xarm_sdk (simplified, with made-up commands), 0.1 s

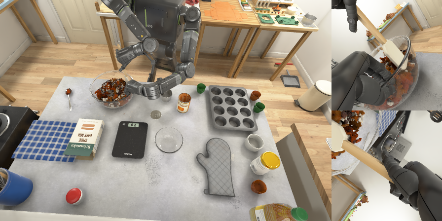R 421 -89 271, -30 -90 -31, 95 -24 -22, 0, tips 64 98 76, 23 44 59, 6 45 53, -12 41 47, -28 38 44. L 498 19 103, -11 -40 -91, 23 88 -42, 0, tips 17 -38 124, 23 -54 126, 5 -49 125, -13 -47 122, -27 -49 109. Base. Camera 1067 416 865, -55 -17 -82, -35 94 4
right.set_servo_cartesian([420.9, -89.2, 271.1, -145.0, 68.0, 108.7])
right.set_gripper_position(0)
right.move_thumb(64.4, 97.7, 76.3)
right.move_index(22.8, 44.4, 59.0)
right.move_middle(5.5, 44.6, 53.4)
right.move_ring(-12.4, 41.5, 46.6)
right.move_little(-28.2, 38.1, 44.1)
left.set_servo_cartesian([497.5, 19.5, 103.2, -155.2, -0.2, 165.2])
left.set_gripper_position(0)
left.move_thumb(16.5, -38.5, 123.7)
left.move_index(22.8, -54.0, 125.7)
left.move_middle(4.7, -48.9, 125.0)
left.move_ring(-12.6, -46.6, 121.8)
left.move_little(-26.6, -49.4, 109.1)
base.move(0.0, 0.0, 0.0)

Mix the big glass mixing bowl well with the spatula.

right.set_servo_cartesian([428.3, -96.1, 233.1, -148.4, 69.7, 105.4])
right.move_thumb(64.3, 95.2, 79.4)
right.move_index(23.3, 45.1, 56.5)
right.move_middle(5.5, 46.7, 53.2)
right.move_ring(-12.5, 43.2, 46.7)
right.move_little(-28.5, 39.6, 42.7)
left.set_servo_cartesian([497.2, 17.9, 103.9, -155.0, 0.0, 164.9])
left.move_thumb(11.1, -73.3, 104.5)
left.move_index(19.5, -35.0, 116.6)
left.move_middle(5.0, -38.4, 118.2)
left.move_ring(-11.8, -45.0, 120.3)
left.move_little(-26.3, -47.6, 108.4)
